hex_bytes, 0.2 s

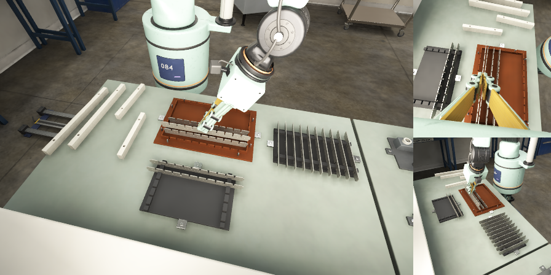R 9 488 422, -42 91 6, 20 2 98, 1. Camera 581, 2 79 61, 100 -3 0

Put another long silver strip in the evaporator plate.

7F5A31825800800800FFF
